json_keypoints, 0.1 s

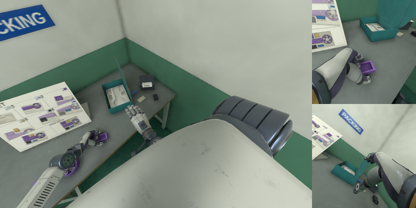R 413 -100 961, 79 0 -62, 62 0 79, 96, tips 15 -12 123, 21 106 124, 4 106 125, -13 107 122, -28 104 102. L 480 114 819, -12 -61 -79, -98 20 0, 37, tips 15 -11 124, 15 -82 126, 6 -43 75, -10 -40 66, -22 -39 59. Base. Camera 107 -42 1518, 45 -33 -83, -60 -80 0
{"right": {"points": [318.0, -100.2, 1034.7, 376.9, -100.1, 915.1, 448.3, -99.7, 1006.6], "thumb": [15.0, -12.0, 123.1], "index": [21.1, 105.7, 124.2], "middle": [4.0, 106.4, 125.3], "ring": [-12.5, 106.7, 121.6], "little": [-28.1, 104.4, 102.2]}, "left": {"points": [495.1, 186.9, 913.2, 452.7, 119.9, 818.8, 508.3, 108.6, 818.9], "thumb": [15.2, -11.1, 124.4], "index": [15.1, -82.2, 125.5], "middle": [6.1, -43.5, 74.7], "ring": [-9.7, -39.9, 66.5], "little": [-21.6, -39.0, 59.4]}, "base": [0.0, 0.0, 0.000]}

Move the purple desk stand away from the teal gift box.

{"right": {"points": [318.0, -100.4, 1034.8, 376.9, -100.2, 915.2, 448.2, -99.8, 1006.7], "index": [21.1, 105.6, 124.3], "middle": [3.9, 106.3, 125.3], "ring": [-12.6, 106.7, 121.6]}, "left": {"points": [495.1, 186.9, 913.2, 455.6, 119.2, 818.8, 505.5, 109.1, 818.9], "thumb": [15.2, -17.1, 124.4], "index": [15.2, -76.2, 125.5], "middle": [6.1, -43.5, 74.8], "ring": [-9.8, -40.0, 65.8], "little": [-20.7, -39.4, 59.7]}, "base": [0.0, 0.1, 0.000]}
